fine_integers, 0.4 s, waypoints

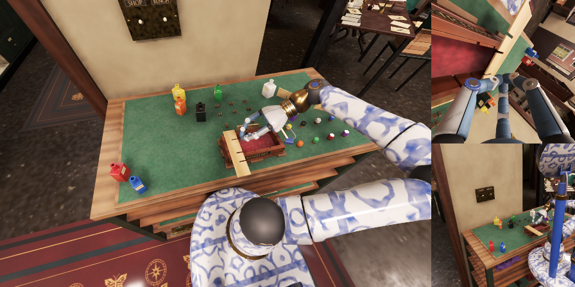R 330 -56 111, 0 82 -58, 1 58 82, 0, tips 0 -7 145, 6 2 145, -4 3 145. Base. Head -15 55. Camera 10 132 577, 55 -15 -82, -26 -97 0
33012,-5626,11058,-95,-27905,-14410,0,0,-678,14462,629,171,14540,-369,256,14517,0,0,0,-2618,9603

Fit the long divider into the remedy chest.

33107,-6629,13221,-5692,-30088,-11474,0,0,533,13933,-1160,-663,13508,1297,-718,13490,-4,-11,0,-2615,9603
